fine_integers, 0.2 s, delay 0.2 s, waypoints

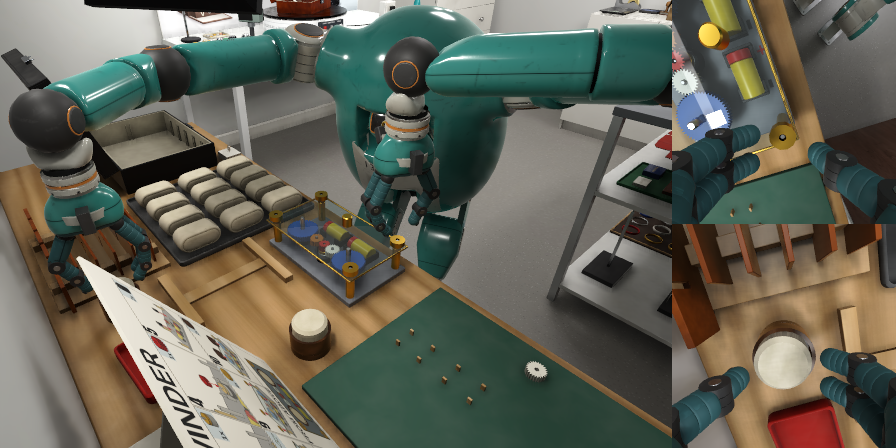R 672 -237 872, 0 1 -100, -83 55 1, 51, tips 0 -34 145, 12 34 147, -12 34 147. L 402 105 907, -1 0 -100, -71 70 1, 35, tips 0 26 145, 12 -25 147, -12 -25 147. Base. Camera 953 273 1291, -73 -37 -57, -45 89 -1
67245,-23675,87218,-14859,27669,190,5147,0,-3419,14511,1151,3438,14674,-1152,3438,14667,40240,10537,90674,12122,-28871,-123,3455,0,2629,14543,1151,-2535,14686,-1152,-2538,14683,0,0,0

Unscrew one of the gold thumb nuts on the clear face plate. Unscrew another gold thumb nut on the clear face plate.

62770,-21445,91218,-3723,31274,194,3745,0,-2512,14399,1152,2549,14561,-1152,2548,14554,40225,10584,90692,12229,-28837,-137,3501,0,2620,14547,1152,-2566,14669,-1151,-2569,14666,-54,27,-1
